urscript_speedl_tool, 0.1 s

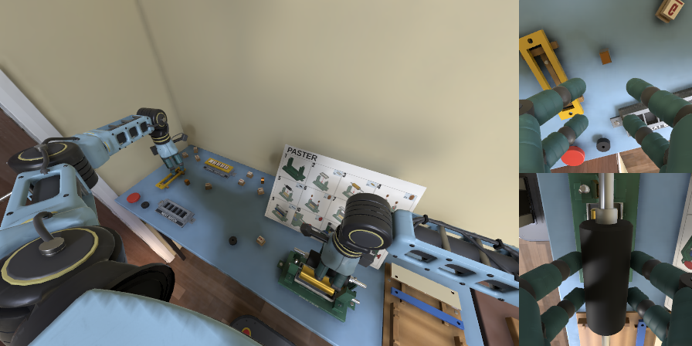R 171 475 145, 0 100 0, 49 0 87, 34, tips 19 -24 130, 19 26 131, -19 25 131, -19 -25 131. L -357 511 543, 0 100 0, 66 -1 -75, 33, tips 18 25 131, 19 -24 131, -19 -24 131, -19 24 131. Base. Camera 639, 0 71 70, 100 0 0

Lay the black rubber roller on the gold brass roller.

speedl(in_tool([0.000, -0.007, 0.103, 0.01, -0.01, -0.09]), a=5) # right
rq_move(212) # right
set_thumb([0.000, 0.000, 0.000]) # right
set_index([0.000, 0.000, 0.000]) # right
set_middle([0.000, 0.000, 0.000]) # right
set_ring([0.000, 0.000, 0.000]) # right
speedl(in_tool([0.000, 0.000, 0.000, 0.00, 0.00, 0.00]), a=5) # left
rq_move(181) # left
set_thumb([0.000, 0.000, 0.000]) # left
set_index([0.000, 0.000, 0.000]) # left
set_middle([0.000, 0.000, 0.000]) # left
set_ring([0.000, 0.000, 0.000]) # left
set_base([0.000, 0.000, 0.00])
